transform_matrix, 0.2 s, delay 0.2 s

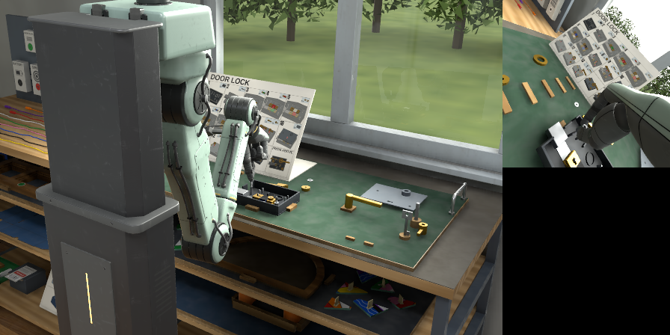R 539 114 88, 10 -8 -99, 92 39 6, 0, tips 20 42 149, 22 67 151, 8 54 75, -13 52 67. Base. Camera -800 -758 735, 78 51 -37, 55 -83 1
matrix: -0.378 0.921 0.097 0.539 0.920 0.385 -0.076 0.114 -0.108 0.060 -0.992 0.088; gripper: 0.000; thumb: 0.020 0.042 0.149; index: 0.022 0.067 0.151; middle: 0.008 0.054 0.075; ring: -0.013 0.052 0.067
base: 0.000 0.000 0.000

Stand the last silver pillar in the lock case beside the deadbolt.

matrix: -0.377 0.921 0.097 0.539 0.920 0.385 -0.076 0.113 -0.108 0.061 -0.992 0.067; thumb: 0.022 0.055 0.145; index: 0.024 0.054 0.146
